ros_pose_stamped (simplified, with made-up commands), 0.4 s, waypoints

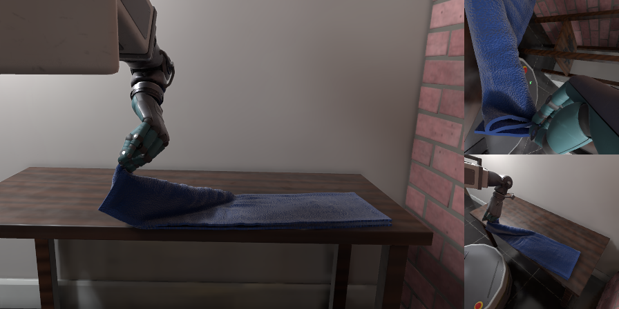R 267 198 127, -72 1 -69, 22 -94 -24, 0, tips 17 41 121, 21 56 121, 5 51 119, -13 58 119, -28 75 108. Camera -34 -447 310, 64 74 -23, 76 -65 3
pose: {position: {x: 0.2666, y: 0.1976, z: 0.1268}, orientation: {x: -0.907, y: -0.153, z: 0.387, w: 0.069}}
gripper: {position: 0.0000}
thumb: {thumb_x: 0.0173, thumb_y: 0.0406, thumb_z: 0.1214}
index: {index_x: 0.0212, index_y: 0.0557, index_z: 0.1211}
middle: {middle_x: 0.0047, middle_y: 0.0511, middle_z: 0.1194}
ring: {ring_x: -0.0126, ring_y: 0.0580, ring_z: 0.1192}
little: {little_x: -0.0278, little_y: 0.0755, little_z: 0.1076}

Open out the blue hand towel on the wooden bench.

pose: {position: {x: 0.2665, y: 0.1976, z: 0.1267}, orientation: {x: -0.906, y: -0.154, z: 0.388, w: 0.069}}
gripper: {position: 0.0006}
thumb: {thumb_x: 0.0191, thumb_y: 0.0487, thumb_z: 0.1182}
index: {index_x: 0.0206, index_y: 0.0486, index_z: 0.1186}
middle: {middle_x: 0.0048, middle_y: 0.0488, middle_z: 0.1181}
ring: {ring_x: -0.0121, ring_y: 0.0576, ring_z: 0.1197}
little: {little_x: -0.0277, little_y: 0.0755, little_z: 0.1079}
